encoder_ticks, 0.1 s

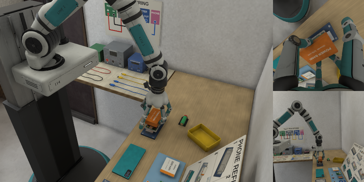R joints -23 40 113 0 28 18, 502 185 69, 0 0 -100, 100 8 0, 61, tips 0 -38 146, 91 -30 144, 22 32 146, -22 32 146, -91 -30 144. Torso joints 769. Base. Camera 840 -528 781, -43 69 -59, 85 53 0
1791,2502,3328,2053,2363,2248,61,0,-38,146,91,-30,144,22,32,146,-22,32,146,-91,-30,144,769,0,0,2048

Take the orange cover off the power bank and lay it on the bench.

1756,2486,3308,2052,2399,2284,46,0,-14,135,89,-29,145,12,12,138,-11,14,138,-89,-29,145,769,0,0,2048
